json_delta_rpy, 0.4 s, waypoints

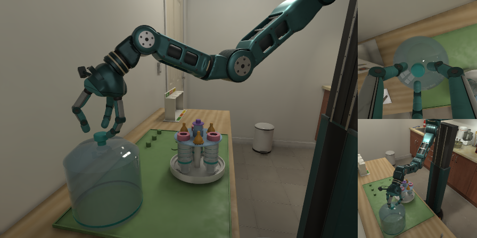R 657 290 247, 26 2 -97, -74 -64 -21, 49, tips 0 -33 152, 28 16 153, -28 16 152. Base. Camera 383 749 421, 14 -94 -30, -99 -15 -1

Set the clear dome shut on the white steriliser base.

{"arm": {"position": {"x": -0.3, "y": 2.0, "z": -22.0}, "rotation": {"roll": -0.2, "pitch": 3.0, "yaw": 0.0}, "grip": 0.22, "thumb": {"thumb_x": 0.0, "thumb_y": 8.7, "thumb_z": 0.0}, "index": {"index_x": -8.4, "index_y": -4.9, "index_z": 0.0}, "middle": {"middle_x": 6.6, "middle_y": -3.5, "middle_z": 0.0}}, "base": {"forward": 0.2, "left": 0.0, "turn_left": 0.0}}
